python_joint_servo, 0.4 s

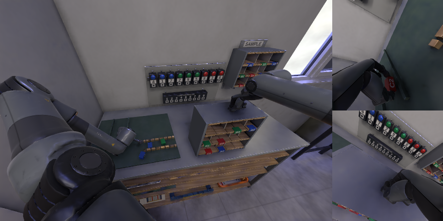R joints 100 32 -89 66 103 -57 15, 687 35 280, -14 -7 -99, 76 63 -16, 0, tips 37 65 99, 25 45 63, 6 40 65, -13 37 59. L joints 49 108 -112 127 13 -69 113, 308 559 44, -29 39 -87, -68 -72 -10, 16, tips 16 -23 123, 25 -68 125, 6 -45 64, -13 -42 57. Torso joints 726. Base. Head 37 38. Camera 112 51 644, 63 47 -61, 60 -80 0
right.servo_j([1.751, 0.559, -1.549, 1.156, 1.804, -0.986, 0.257])
right.gripper.move(0.000)
right.move_thumb(0.037, 0.065, 0.099)
right.move_index(0.025, 0.045, 0.063)
right.move_middle(0.006, 0.040, 0.065)
right.move_ring(-0.013, 0.037, 0.059)
left.servo_j([0.861, 1.887, -1.960, 2.216, 0.235, -1.208, 1.976])
left.gripper.move(0.016)
left.move_thumb(0.016, -0.023, 0.123)
left.move_index(0.025, -0.068, 0.125)
left.move_middle(0.006, -0.045, 0.064)
left.move_ring(-0.013, -0.042, 0.057)
torso.move(0.726)
base.move(0.000, 0.000, 0.000)
head.move(0.641, 0.663)

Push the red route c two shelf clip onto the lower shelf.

right.servo_j([1.729, 0.510, -1.568, 1.101, 1.805, -1.010, 0.231])
right.move_thumb(0.037, 0.051, 0.114)
right.move_index(0.025, 0.045, 0.062)
right.move_ring(-0.013, 0.037, 0.060)
left.servo_j([0.903, 1.799, -1.884, 2.361, 0.250, -1.416, 1.873])
left.gripper.move(0.001)
left.move_thumb(0.018, -0.037, 0.120)
left.move_index(0.024, -0.055, 0.121)
left.move_middle(0.006, -0.045, 0.063)
torso.move(0.725)
